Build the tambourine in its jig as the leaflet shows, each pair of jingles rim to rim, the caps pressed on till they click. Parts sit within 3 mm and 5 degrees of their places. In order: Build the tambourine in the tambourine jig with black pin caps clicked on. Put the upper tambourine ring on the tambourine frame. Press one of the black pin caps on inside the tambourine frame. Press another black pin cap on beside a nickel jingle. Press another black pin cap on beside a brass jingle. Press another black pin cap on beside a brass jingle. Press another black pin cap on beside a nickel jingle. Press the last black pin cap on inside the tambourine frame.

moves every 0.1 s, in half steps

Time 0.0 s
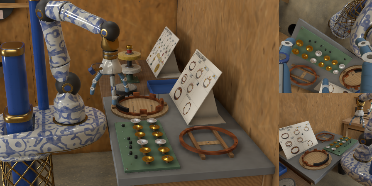C521 R467647629500600500479500598142t500418647i571541647m429541647e401573674

hold
B495500500
B482500500
B468500500
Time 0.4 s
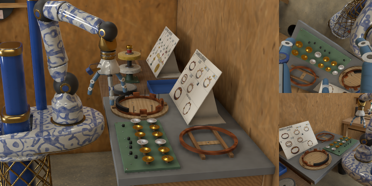C521 R463647628499600500479499598142t500418647i571541647m429541647e398573673

B463500500
B471500500
B485500500
hold
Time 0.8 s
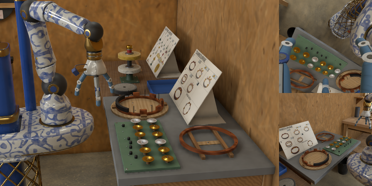C521 R453647626500600501479499598142t500418647i571541647m429541647e386573671

hold
hold
hold
hold
hold
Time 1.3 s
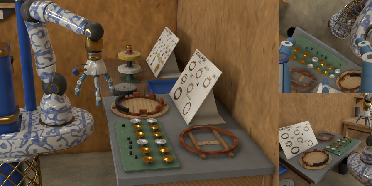C521 R453647626500600500479499598142t500418647i571541647m429541647e386573671

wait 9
R502500501
R511502507498504501500
R526504517498512499500
R545508530496522499500
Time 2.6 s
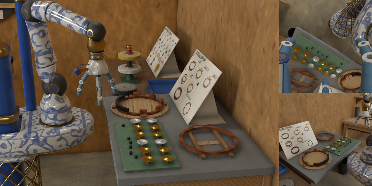C521 R455647628500600499483501598142t500418647i571541647m429541647e387573671

R560512545496530499500
R572520559493536498500
R580528576494542495500
R582536592496546495500
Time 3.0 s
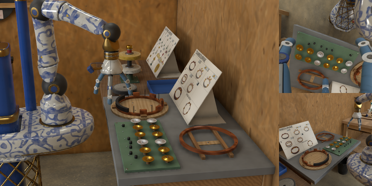C521 R467650637500600495504505600142t500418647i571541647m429541647e396571673

R580542605498550494500
R575550617500552494500
R563554625504552493500
R549556625506550494500
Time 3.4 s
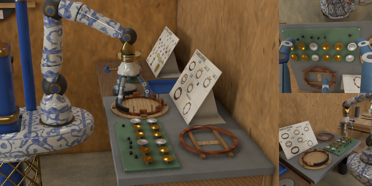C521 R485661663500600493544506590142t500418647i571541647m429541647e408571677

R535556621507548496500
R523552610508544498500
R513544596508538498500e533506511
R505534578508530500500e524504503
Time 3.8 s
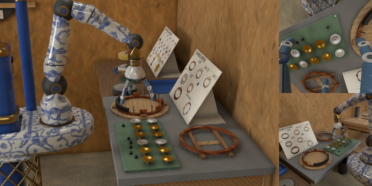C521 R490672686500600497570502571142t500418647i571541647m429541647e418573681

R500524554508522500500
R500514534506512498500
hold
hold
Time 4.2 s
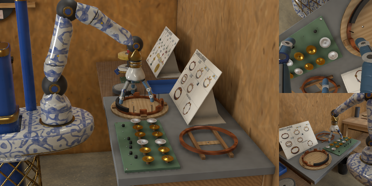C521 R490676694500600500577500563142t500418647i571541647m429541647e420573682

hold
hold
R500516500501500502500t500503500i498499500m502499500
R500534500t500508500i493496500m507496500
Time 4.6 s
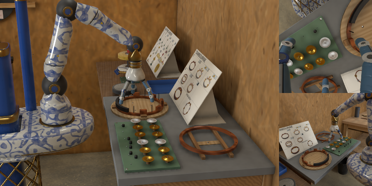C521 R490677694500600500577500563142t500419647i570541647m430541647e421573682

R500554500t500512500i490494500m510494500
R500564500t500510500i491495500m509495500
R500556500t500508500i491495500m509495500
R500536500t500506500i491495500m509495500
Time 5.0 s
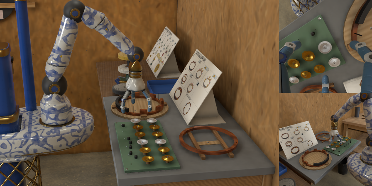C521 R490688694499600500577500563122t500431647i560534647m440534647e428575683

R498518499t500505500i491495500m509495500
R498508499t500506500i491495500m509495500
R500504500t500507500i491495500m509495500
R500504500t500508500i491494500m509494500
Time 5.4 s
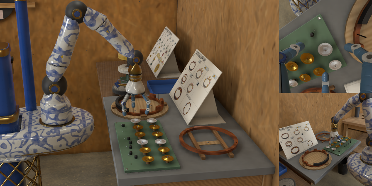C521 R490691694500600500577500563100t500439647i549528647m451528647e429576684

R500506500t500508500i490494499m510494499
R500506500t500508500i490494495m510494495
R500504500t500508499i489494490m511494490
R500504500t500508499i495497494m505497494
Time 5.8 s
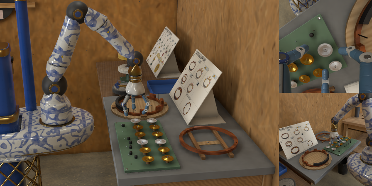C521 R490693694500600500577500563069t500451647i534519642m466519642e430576684

R500504500t500510494i496498494m504498494
R500504500t500511491
R500504500t500508496i497498498m503498498
R500504500t500502502i495497497m505497497
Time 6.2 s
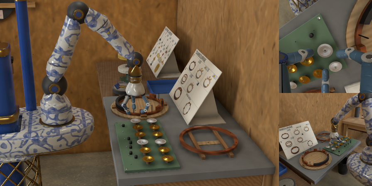C521 R490694694500600500577500563054t500463639i530517636m470517636e431577684

R500504500t500500499i500500499m500500499
R500504500t500502496i501501500m499501500
R500504500t500503497i498499499m502499499
R500504500t500500498i501501500m499501500
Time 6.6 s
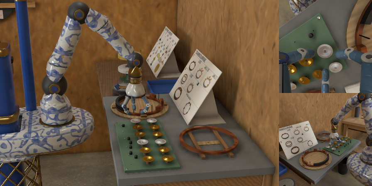C521 R490695694500600500577500563051t500465638i528516635m472516635e431577684

R500504500t500500498
hold
hold
hold
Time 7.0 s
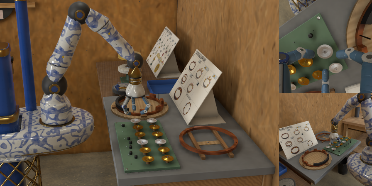C521 R490695694500600500577500563052t500466636i529517635m471517635e432577684

R501514498
R501528496
R501540498
R499544498
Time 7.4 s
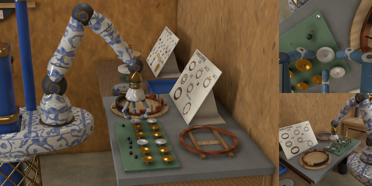C521 R490700694499600500577500563052t500466636i529517635m471517635e435579685

R500542500
R500534500
R500524500
R500516500t500502498i498499498m502498498
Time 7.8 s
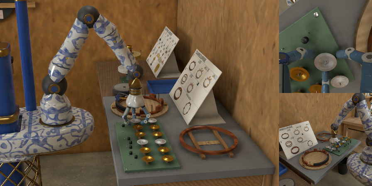C521 R490708694500600500577500563052t500466636i529517635m471517635e441581685

R500512500t500509497i493496498m507496498
R500508500t500501499i499499500m501499500
Rt500501499i498498499m502499499
Rt500500499i496497499m505497499
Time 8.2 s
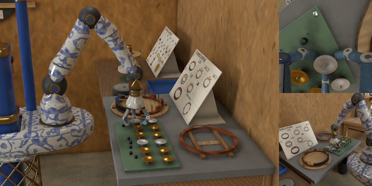C521 R490710694500600500577500563045t500469634i526515634m474515634e442582686

Rt500508499i494497499
Rt500502499
R500496500t500504500m502499500
R500490500t500501499i498499499m502499499
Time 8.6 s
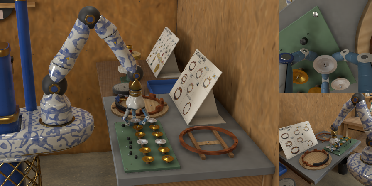C521 R490710694500600500577500563033t500474633i521512633m479512633e442582686

R500480500t500503499i497498498m504498498
R500470500t500499500i500499500m501500500
R500460500t500501500i497498499m502499499
R502452501t500502499m502498499
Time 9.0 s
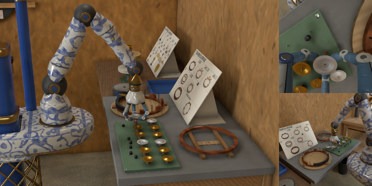C521 R490702694500600500577500563028t500475632i518510632m482511632e438580685

R508452514500496500500t500503499
R519456530500490500500m501499500
R532466551498482501500i500501500m500501500
R543474566498476501500t500500501i501501501m499501501
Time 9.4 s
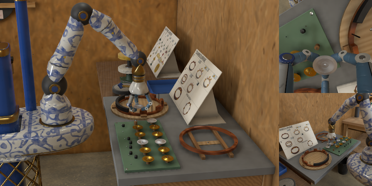C521 R494694699500600500573500569024t500478631i517510631m483509631e434578686

R551482577500472500500i502501501
R552488580502472499500m498501501
R552492580502472499500
R548498575500474500500
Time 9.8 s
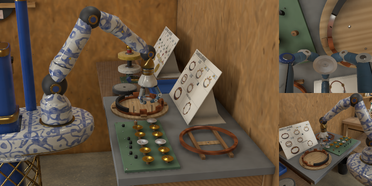C521 R506691718499600500555501583027t500478632i518511632m481511632e442583691

R536500556500480500500
R523502535502488499500
R512500517
R504500505501498498500i501501500
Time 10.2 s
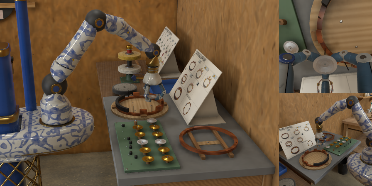C521 R510692725499600500549501587028t500478632i518511632m481511632e448587695

R500500500
hold
R500502500
R501514498
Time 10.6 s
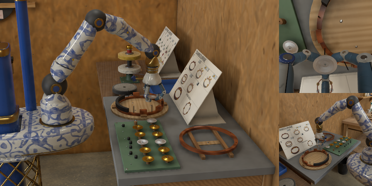C521 R510692725500600500548500588028t500478632i519511632m481511632e448587695

R503526497
R503532497
R501532498
R498528499
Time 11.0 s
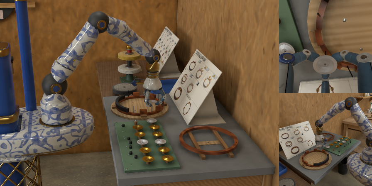C521 R511699724500600500548500587028t500478632i519511632m481511632e450589696

R498522501
R500518500
R500518500
R500520500
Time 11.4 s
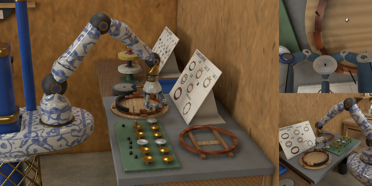C521 R511703724500600500548500587028t500478632i519511632m481511632e452591696

R500520500
R500520500
R500518500
R500514500t500497501i503501501m497502501
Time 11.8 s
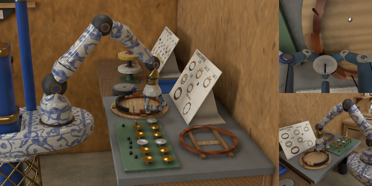C521 R511707724500600500548500587029t500477632i519512632m481511632e454592697

Rt500492503i507504503m492504503
R499502498t500489502i510505503m490506503
R499502498m492505502
Rt500496501i505503501
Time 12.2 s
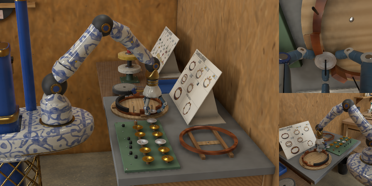C521 R511708724500600500548500587049t500467635i528516635m472516635e455593697

Rt500498501
hold
hold
R500490500
R500480500
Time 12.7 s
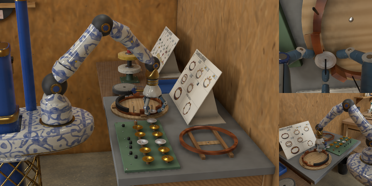C521 R511707724500600500548500587053t500465636i530517635m471517635e454593697

R500464500
R499454498
R498448492500504500500
R492450481500508500500
